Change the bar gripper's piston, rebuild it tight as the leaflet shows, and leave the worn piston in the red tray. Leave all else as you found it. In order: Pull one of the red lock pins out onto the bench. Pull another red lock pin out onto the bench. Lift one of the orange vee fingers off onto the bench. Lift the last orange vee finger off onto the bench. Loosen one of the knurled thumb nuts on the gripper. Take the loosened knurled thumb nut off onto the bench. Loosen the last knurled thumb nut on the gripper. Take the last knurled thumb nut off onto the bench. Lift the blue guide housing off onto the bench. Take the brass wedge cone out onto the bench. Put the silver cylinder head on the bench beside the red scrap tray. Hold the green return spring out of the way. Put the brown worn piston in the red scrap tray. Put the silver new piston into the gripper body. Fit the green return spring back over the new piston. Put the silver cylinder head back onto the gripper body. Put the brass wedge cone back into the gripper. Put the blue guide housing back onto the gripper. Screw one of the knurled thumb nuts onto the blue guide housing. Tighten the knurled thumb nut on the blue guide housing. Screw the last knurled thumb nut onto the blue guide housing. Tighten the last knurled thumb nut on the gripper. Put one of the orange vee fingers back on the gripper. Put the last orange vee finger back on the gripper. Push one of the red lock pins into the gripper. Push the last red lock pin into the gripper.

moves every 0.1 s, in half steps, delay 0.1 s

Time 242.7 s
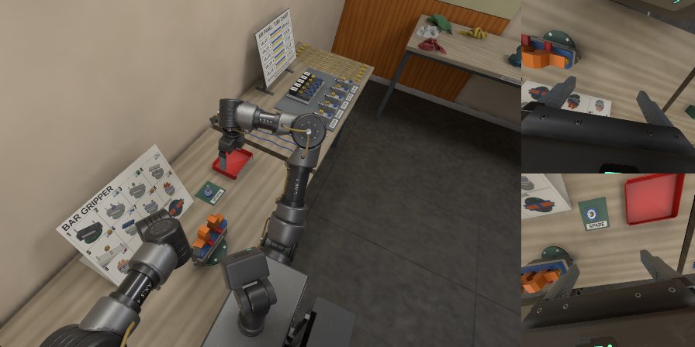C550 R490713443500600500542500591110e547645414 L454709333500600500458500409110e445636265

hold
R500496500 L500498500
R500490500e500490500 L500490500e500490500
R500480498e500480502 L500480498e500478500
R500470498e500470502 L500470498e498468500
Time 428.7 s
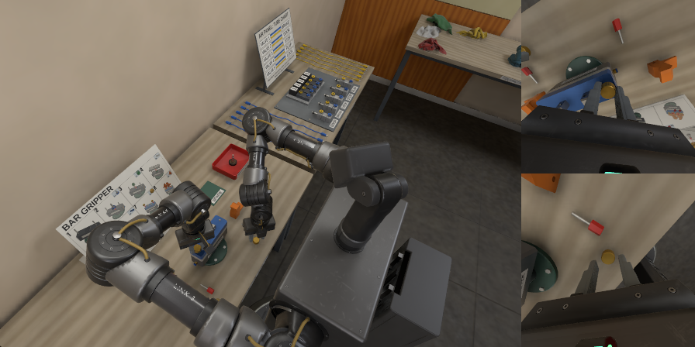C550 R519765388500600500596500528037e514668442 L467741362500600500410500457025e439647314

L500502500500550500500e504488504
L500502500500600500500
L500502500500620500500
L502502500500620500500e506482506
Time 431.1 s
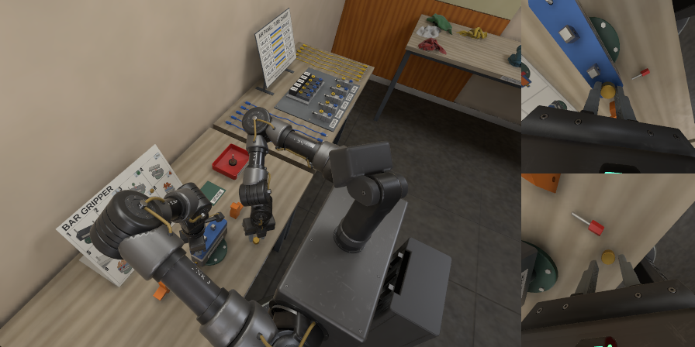C550 R519765388500600500596500528037e514668442 L467741363501600500520500402025e448629321

L500500498500588500500
L500500498500552500510
L500500498500518500509
L500500498500488500500
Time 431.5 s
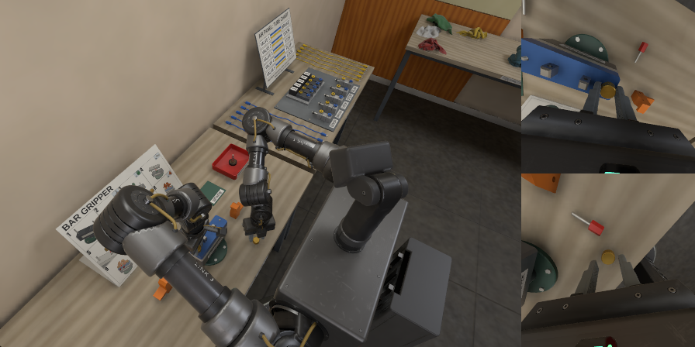C550 R519765388500600500596500528037e514668442 L467741362501600500465500406034e450627322

L500500500500446500500
L500500500500408502500
L500500500500392500500
L500500500500388500500
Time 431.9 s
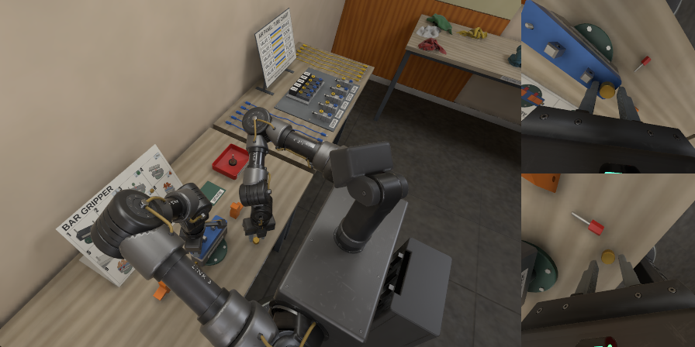C550 R519765388500600500596500528037e514668442 L467741362500600500512500401034e448628321

L500500500500388500500e490516495
L500500500500388500500
L500500500500388500500
L502500500500388500500
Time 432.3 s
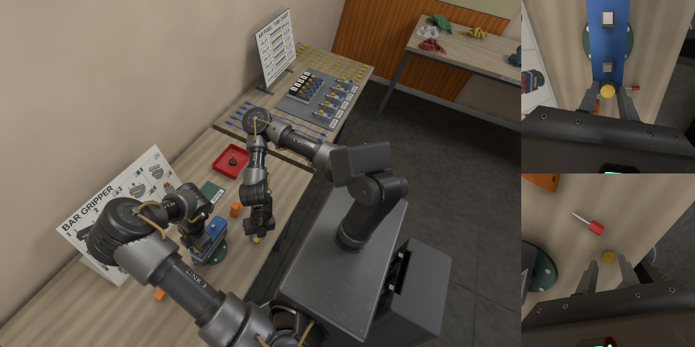C550 R519765388500600500596500528037e514668442 L467741362500600500581500442034e445632319

L500500500500388500500e494516496
L500500498498390500500
L502500500498388500500
L500500500500388500500
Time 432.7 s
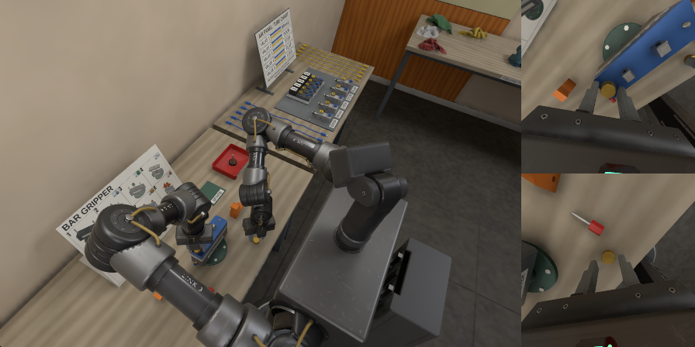C550 R519765388500600500596500528037e514668442 L467741362500600500599500511034e443636318

L500500500500390500500e492516495
L500500500500388500500
L500500500500390502500
L500500500500388500500
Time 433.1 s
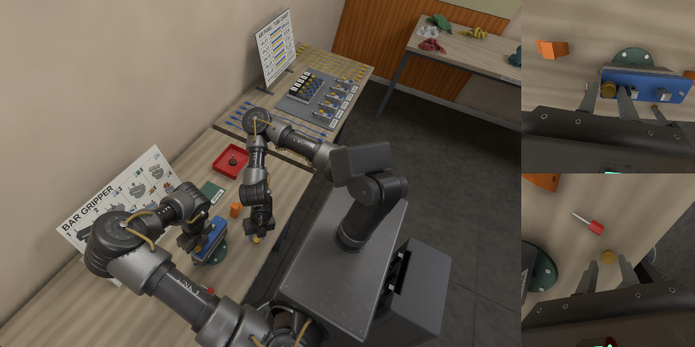C550 R519765388500600500596500528037e514668442 L467741362500600500550500586034e441640316

L500500500500388500500e494514494
L500500500498388500500
L500500500498388500500
L500500500500388500500
